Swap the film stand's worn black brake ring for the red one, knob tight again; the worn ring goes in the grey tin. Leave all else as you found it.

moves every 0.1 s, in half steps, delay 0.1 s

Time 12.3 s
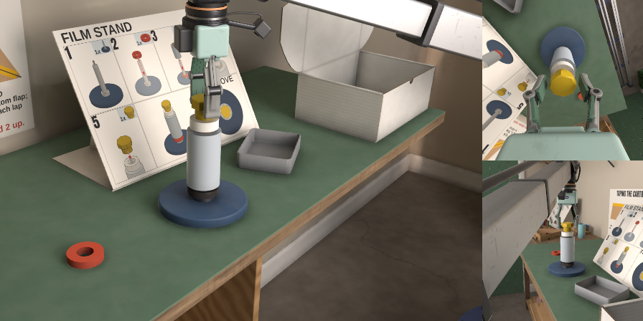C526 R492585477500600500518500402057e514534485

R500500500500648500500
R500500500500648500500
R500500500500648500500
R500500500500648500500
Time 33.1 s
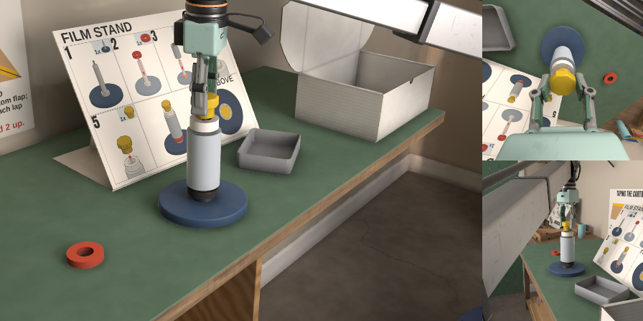C526 R491584477500600500488500401043e514533485

R500500500500352500500
R502500501500352500500
R502500501500352500500
R501500503500352500500
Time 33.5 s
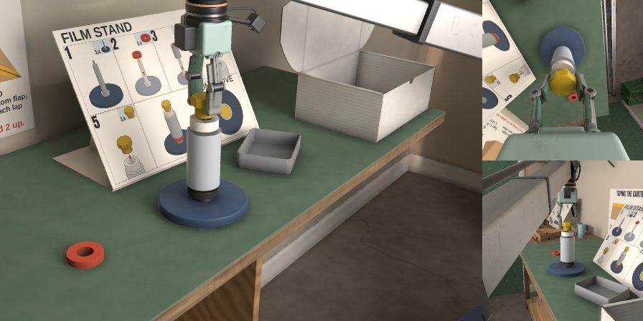C526 R491584476500600500573500432043e514533485

R501500503500352500500
R499500502500352500500
R499500502500352500500
R499500502500352500500
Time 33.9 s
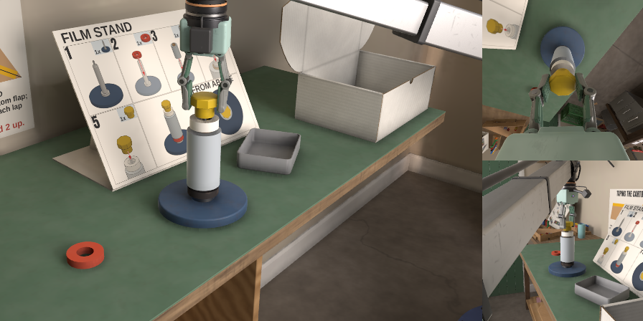C526 R492584476500600500600500498043e514533485

R499500502500352500500
R499500502500352500500
R499500502500352500500
R499500502500354500500
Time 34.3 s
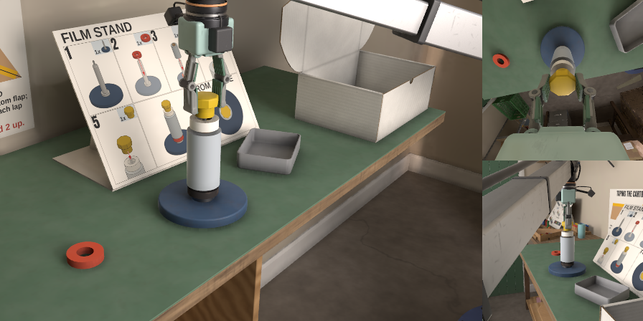C526 R492584477500600500569500573043e514533485

R499500502499368502500
R499500502499388502500
R499498502499426502500
R499496502502460501500
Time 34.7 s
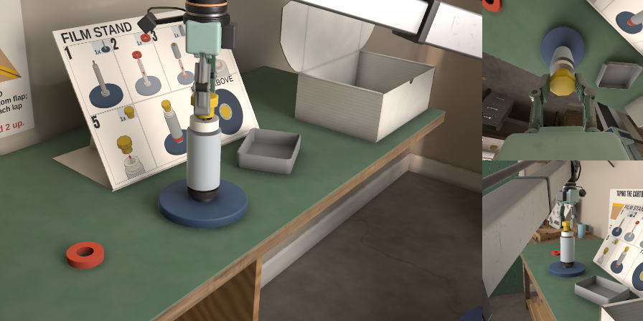C526 R492584477500600499503501600043e514533486

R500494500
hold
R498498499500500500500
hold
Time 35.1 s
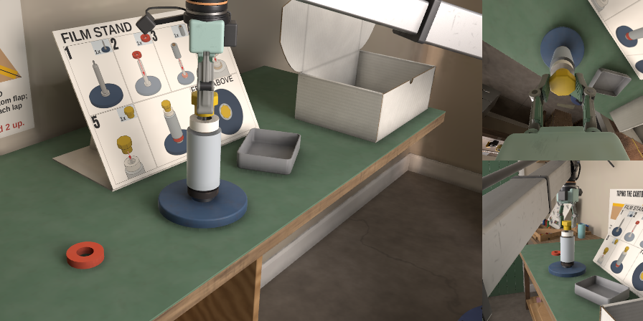C526 R492583477500600500492500600043e514533485

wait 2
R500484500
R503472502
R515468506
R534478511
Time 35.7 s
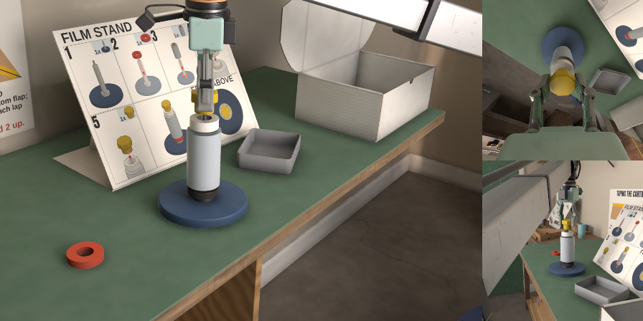C526 R492581477500600500492500600044e514531485

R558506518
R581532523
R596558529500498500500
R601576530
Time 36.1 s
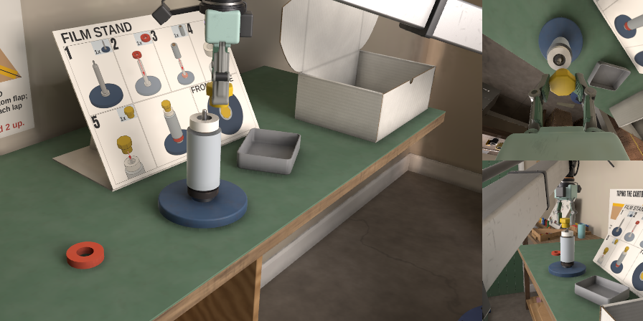C526 R499580479500600500492500600044e522531488

R598590530
R592598528
R586604527
R578610524500498500500
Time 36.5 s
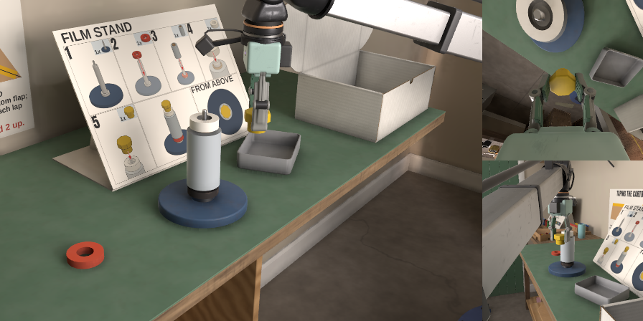C526 R517596484500600500492500600043e542547494

R564616519
R550614515
R532596510
R520572506
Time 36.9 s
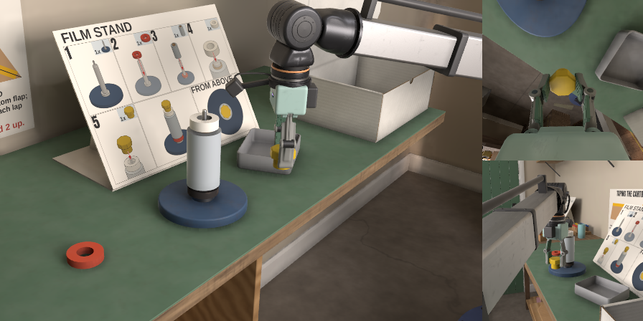C526 R528615487500600500491500600043e551564497

R509540501
R504520501
hold
hold
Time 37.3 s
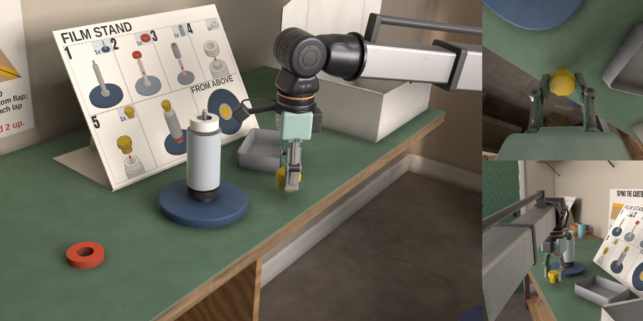C526 R529622488500600500491500600043e552569497

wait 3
R500508500
R500518500
R501524498
R501524498
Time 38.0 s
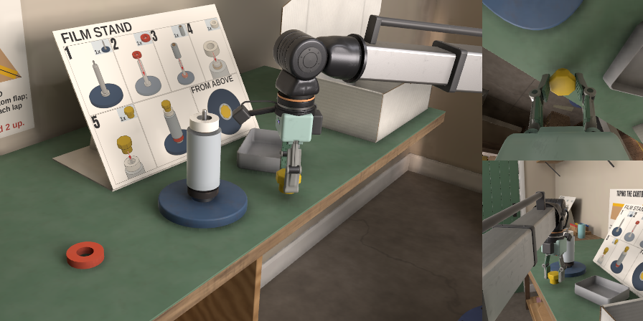C526 R529623488500600500491500600043e552569497

R500516500
R500510500500500500526
hold
hold
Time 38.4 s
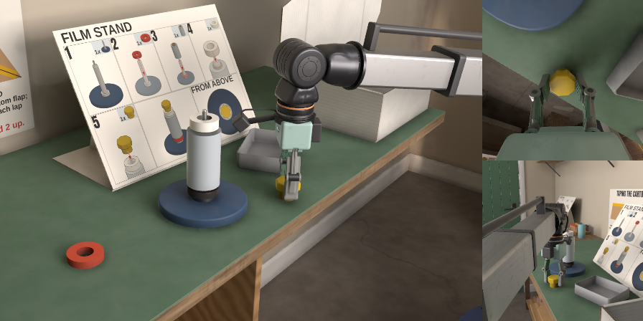C526 R529626488500600500491500600043e553572497

hold
hold
hold
R500478500
R500456500501500503500
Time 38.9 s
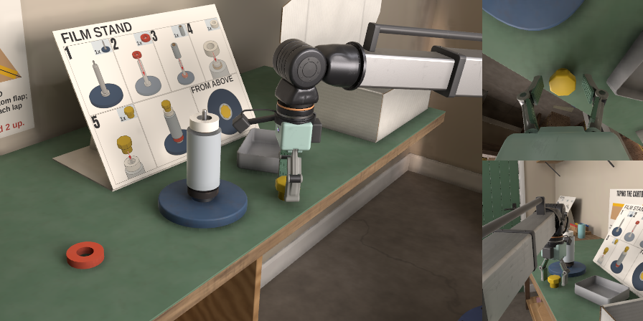C526 R529626488500600500491500600069e553572497

R496422499498500513500
R489402498497500529500
R480390494495500540500
R472392491495500547520
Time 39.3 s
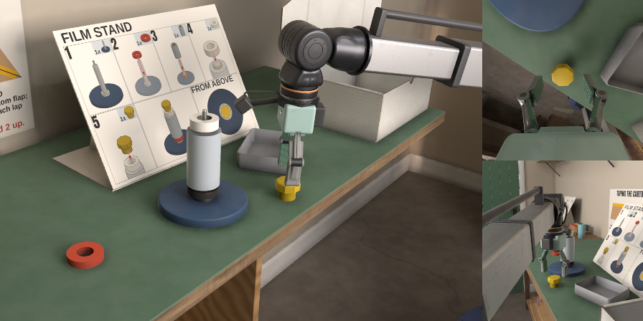C526 R528614487491600499491500600069e558560498

R463400487495500547500
R454408486495500550500
R445416482495500550500
R438422477495500550500
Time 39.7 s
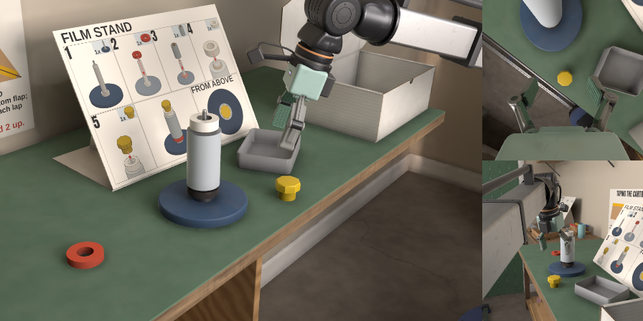C526 R523599486468595497491500600090e564551497

R426430474495500550500
R416438470495500550500
R403454468496500545500
R400472466496500538500
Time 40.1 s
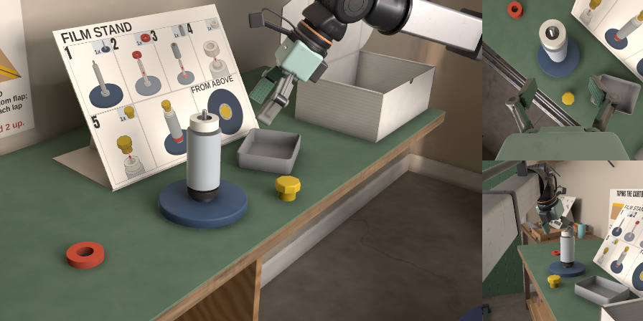C526 R512587482443582495491500600089e566547495

R414496473498500525500
R437514482
R465518491
hold
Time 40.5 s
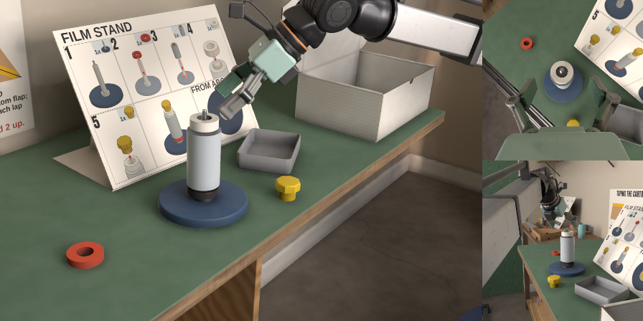C526 R497585477430571494491500600089e558551491

R496502499499500502500
hold
hold
hold
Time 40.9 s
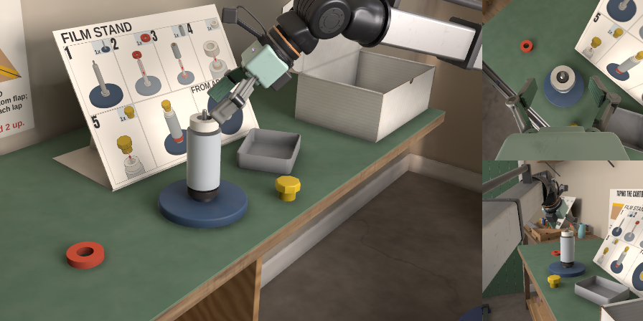C526 R495586477429570493491500600089e558552491

hold
R491520499
R482540498
R471564497
R466576496
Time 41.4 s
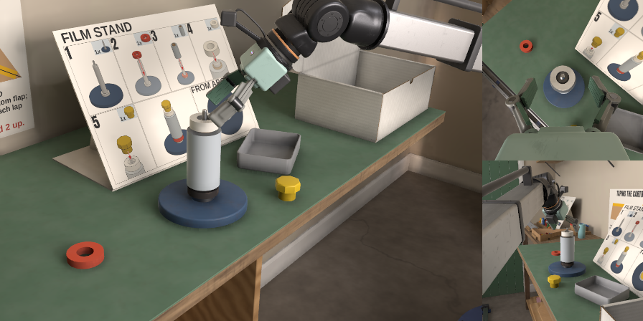C526 R494590477429571493491500600089e556556491

R468572498
R473560496
R485536497
hold
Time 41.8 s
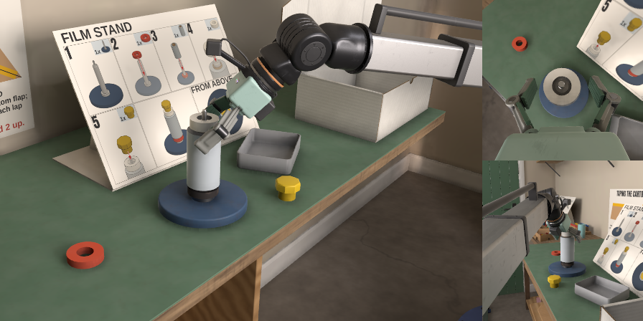C526 R489600476429570493491500600089e552564490

R498506499
hold
R500500500500500500460
R500500500500500500460
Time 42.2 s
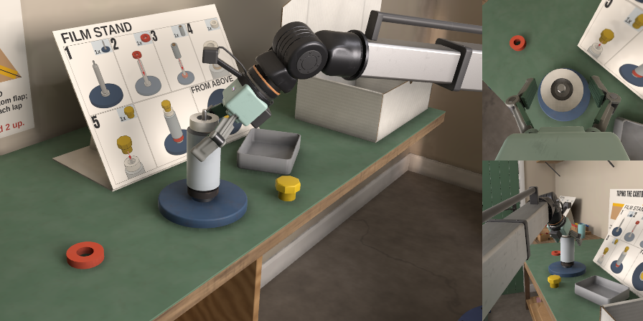C526 R488602476429570493491500600089e551566490

R500500500500500500460
R500500500500500500470
hold
hold
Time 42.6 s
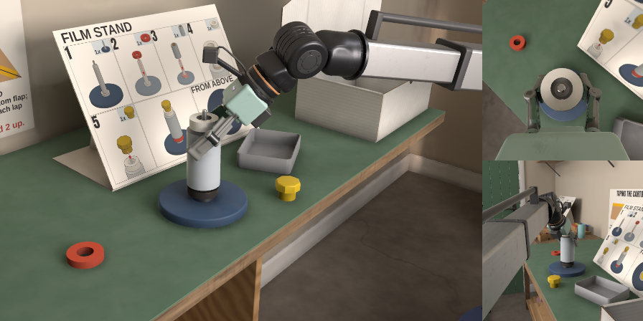C526 R488602476429570493491500600055e551566490

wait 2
R498482499
R498462499
R500426500
R500400500
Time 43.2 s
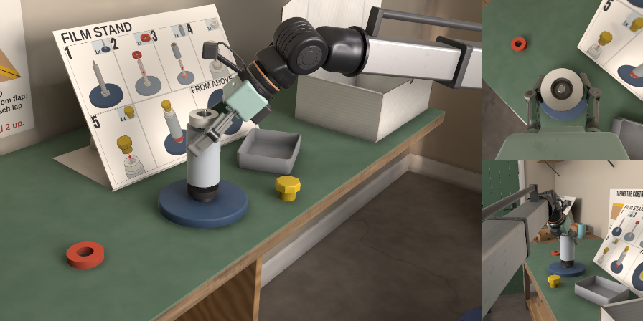C526 R488599476429570493491500600055e551564490

R500382500
R500374500
R500372500
R500376500
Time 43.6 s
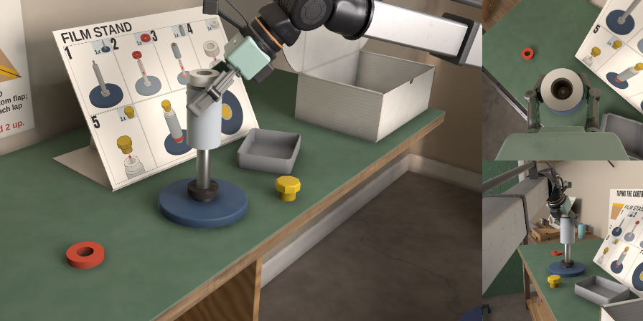C526 R488580476430571493491500600055e551549490

R500394500
R494416498
R479448495
R461478490
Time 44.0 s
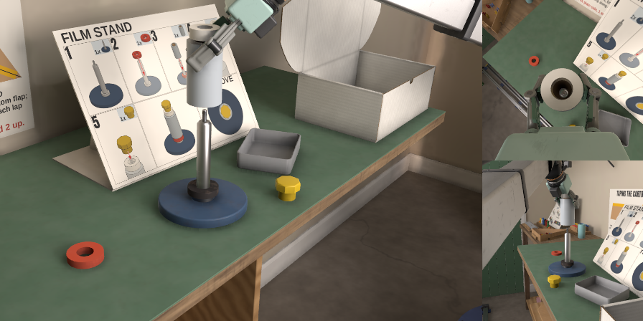C526 R487563476429571493491500600055e549531489

R435512482500502500500
R415538476500504500500
R403564473
R398582472500506500500
